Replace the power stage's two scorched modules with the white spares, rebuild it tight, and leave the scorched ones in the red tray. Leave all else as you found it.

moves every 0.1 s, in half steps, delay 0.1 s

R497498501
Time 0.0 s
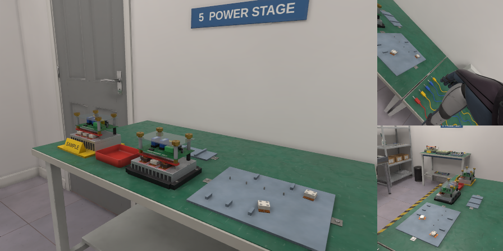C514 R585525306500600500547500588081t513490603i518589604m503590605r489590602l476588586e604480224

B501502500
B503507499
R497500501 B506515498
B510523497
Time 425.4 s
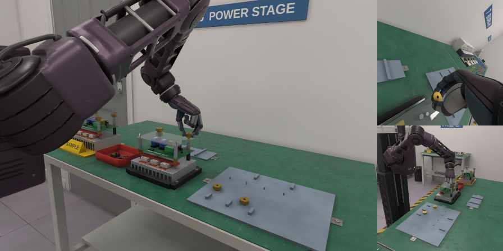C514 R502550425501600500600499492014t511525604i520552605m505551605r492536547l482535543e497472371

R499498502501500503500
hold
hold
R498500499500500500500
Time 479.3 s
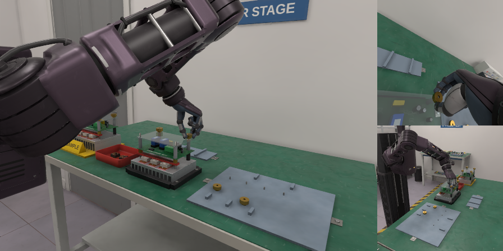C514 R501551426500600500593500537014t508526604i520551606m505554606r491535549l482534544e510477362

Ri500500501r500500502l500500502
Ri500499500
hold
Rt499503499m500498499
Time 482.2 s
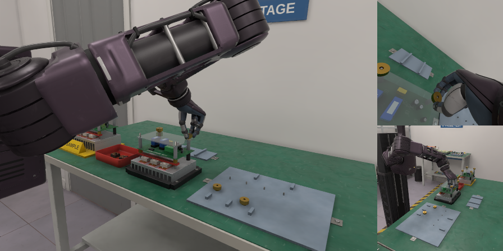C514 R502551425499600500573501568013t508525604i521550605m505551604r492535547l482535543e518483355

R496498502498558499500e440460546
R497498501498542499500t512515496e456472532
R499498497500528500500t509516495i498493498m500493497e467480520
R501498498500524500500t510518494i497491497m500491496e474484517
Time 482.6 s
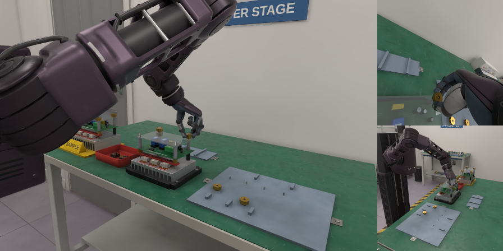C514 R501551425499600500594501533013t509525604i521550604m505552605r491536547l482535543e506475364

R498498499500500500500e500500500
hold
Rt511519493
hold
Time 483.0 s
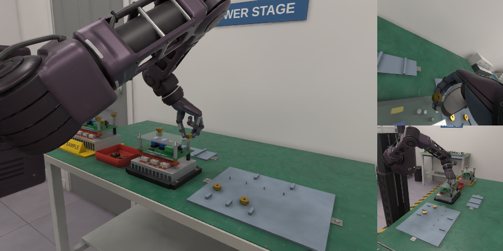C514 R502551425499600500596501527014t510525604i519551605m506552604r491536547l482535543e505474365

hold
Rt510518494m499493497
Rt505509498i499495499m499497499
Rt500499500i500501500m501500500
Rt500498500i500502500m501502500
Rt501496500i500504500m500504500
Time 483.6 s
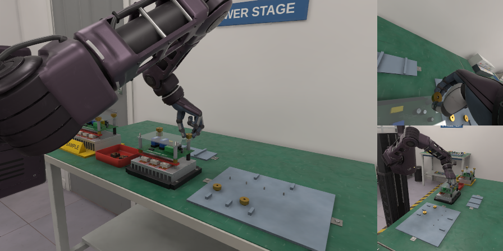C514 R502551425499600500596501527016t510523604i520552606m506553605r491536547l482535543e505474365

Rt502494500i500508500m500507500r500499502l500499502
Rm499507500r500499503l501498503
Rt501498500i500504500m500504500r500500504l500499504
Rr500500504
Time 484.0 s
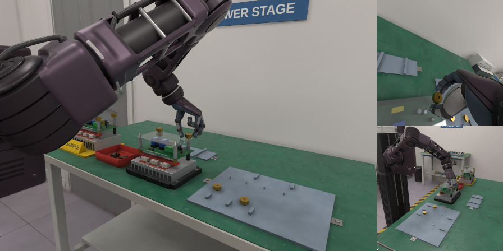C514 R502551425499600500596501527028t512518604i520559605m506559605r491535549l482534545e505474365

R498490499r500500502l500500501
R498472499r500500502l500500501
R503464490500494500500l500500501
R513466478500488500500r500500502
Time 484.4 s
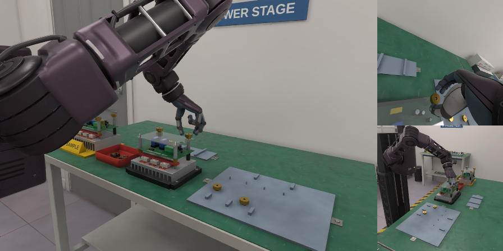C514 R502548425499600500596501527029t512518604i520560605m506560605r491535552l482534547e505473364

R528482461500480500500l500500501
R541498443501472498500
R551518430500462500500r500500501l501500501
R553534422500456500500e578546388
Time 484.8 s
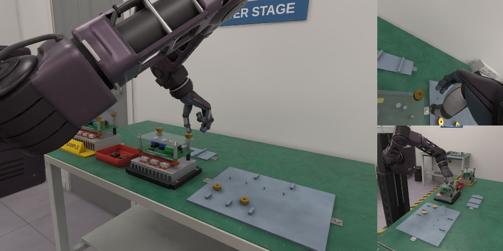C514 R508545417499600500591500542029t512518604i520560605m506560605r491535554l481534549e511471353

R554546420500452500500r500499501e587584373
R553552422500450500500e579608363
R555552423500448500500l500499501e558618355
R555554423500450500500e533616357
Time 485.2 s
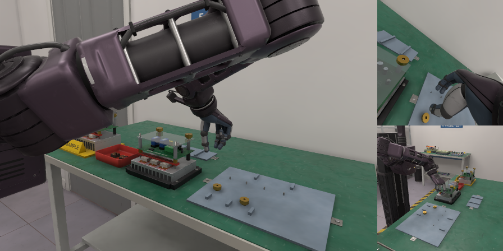C514 R519554402499600500572501569029t512518604i520560605m506560605r491534555l482534549e527485329

R555552423501452498500e510602364
R553550427501456498500e493582382
R548544435501462498500e485560400
R539538446500468500500e483542427
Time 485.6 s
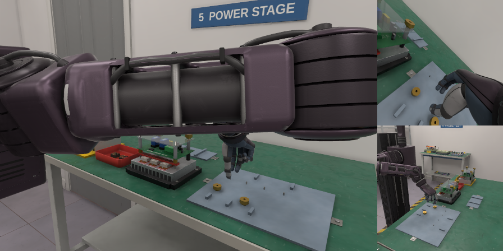C514 R530564387499600500547500588029t512518604i520560605m506560605r491534555l482533550e530505303

R530530457500476500500
R524524468500482500500
R515514479498490499500
R506506490
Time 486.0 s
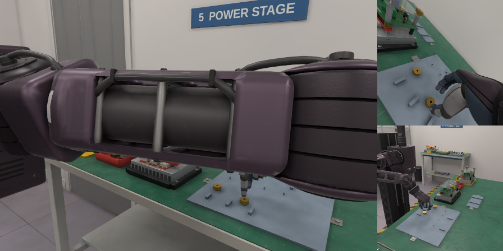C514 R536570379499600501533500594029t512518604i520560605m506560605r491534555l482533550e527511292

hold
R499500502500500500500
hold
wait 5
R496500502
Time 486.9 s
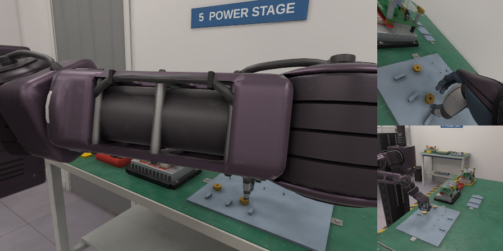C514 R537571378499600500532500595029t512518604i520560605m506560605r491534555l482533550e527511291

hold
hold
hold
R495512501501498498500
R492524502499498497500
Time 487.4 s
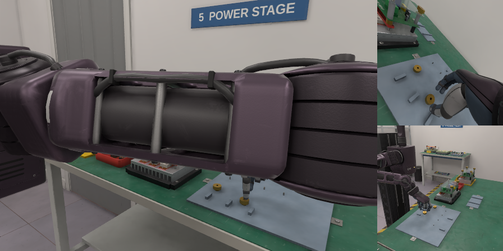C514 R536571378499600500532500595029t512518604i520560605m506560605r491534555l482533550e527511291

R492530502
R496526502
R497516501
hold
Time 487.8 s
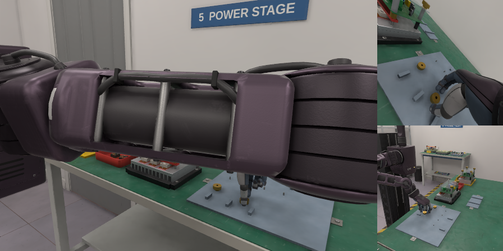C514 R536576379500600500531500595029t512518604i520560605m506560605r491534555l482533550e528512292

hold
Rt501504501i500495500m499496501
hold
Rt501505500i500494500m500495500
